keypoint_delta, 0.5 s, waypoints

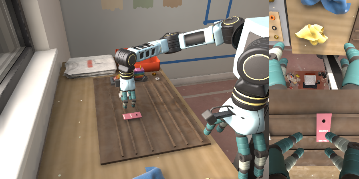R -37 545 752, 1 100 0, 21 0 -98, 43, tips 19 -30 130, 19 30 131, -19 30 131, -19 -30 131. L 216 363 312, 0 100 0, -25 0 97, 112, tips 19 66 131, 19 -66 131, -19 -66 131, -19 66 131. Base. Camera 1434, -1 54 84, 100 1 0

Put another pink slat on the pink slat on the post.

R500540471496500506498500497t500501500i500500500m500500500r500500500 L500500500500500500500500500 B500500500
